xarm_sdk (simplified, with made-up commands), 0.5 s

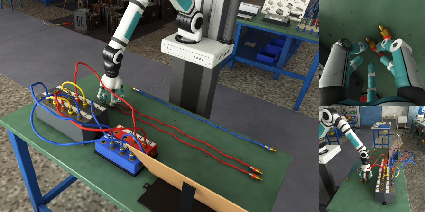R 588 -112 49, 0 -12 -99, 0 99 -12, 42, tips 0 -29 147, 28 -9 147, 17 24 146, -17 23 146, -28 -9 146. Base. Camera 1390 678 798, -70 -44 -57, -57 82 6
arm.set_servo_cartesian([588.4, -111.8, 49.0, -173.0, 0.3, 179.9])
arm.set_gripper_position(227)
arm.move_thumb(0.0, -29.2, 146.8)
arm.move_index(27.8, -8.6, 146.6)
arm.move_middle(17.0, 23.8, 146.4)
arm.move_ring(-17.2, 23.1, 146.1)
arm.move_little(-27.7, -8.7, 146.4)
base.move(0.0, 0.0, 0.0)

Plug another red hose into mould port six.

arm.set_servo_cartesian([581.6, -114.9, 24.3, -173.0, 0.2, 183.9])
arm.set_gripper_position(228)
arm.move_thumb(0.0, -29.7, 146.2)
arm.move_index(27.6, -8.5, 146.5)
arm.move_middle(16.4, 24.4, 147.1)
arm.move_ring(-16.8, 22.6, 146.1)
arm.move_little(-27.4, -9.4, 146.5)
base.move(-0.1, -0.1, 0.0)
